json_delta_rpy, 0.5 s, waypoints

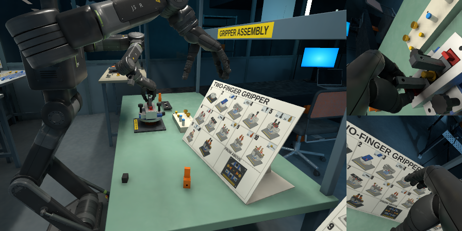R 511 -419 329, 0 0 -100, 100 0 0, 96, tips 15 -12 123, 21 106 124, 4 106 125, -13 107 122, -28 104 102. L 379 43 130, 1 38 -93, -100 1 -1, 2, tips 16 -35 124, 16 -59 125, 7 -45 63, -10 -43 56, -22 -42 51. Base. Camera 296 -995 429, 19 92 -35, 98 -20 0

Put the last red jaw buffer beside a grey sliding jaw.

{"right": {"position": {"x": -0.1, "y": -0.3, "z": 0.0}, "rotation": {"roll": -0.1, "pitch": 0.1, "yaw": 0.0}, "thumb": {"thumb_x": 0.0, "thumb_y": 0.1, "thumb_z": 0.0}}, "left": {"position": {"x": 1.6, "y": 1.5, "z": -11.8}, "rotation": {"roll": -1.8, "pitch": 1.7, "yaw": 0.0}, "grip": 0.00, "thumb": {"thumb_x": 0.5, "thumb_y": -9.9, "thumb_z": -3.0}, "index": {"index_x": 0.6, "index_y": 8.9, "index_z": -3.3}, "middle": {"middle_x": 0.0, "middle_y": -0.1, "middle_z": 0.0}, "ring": {"ring_x": -0.3, "ring_y": 0.5, "ring_z": -0.5}, "little": {"little_x": 0.6, "little_y": 0.8, "little_z": 0.2}}}
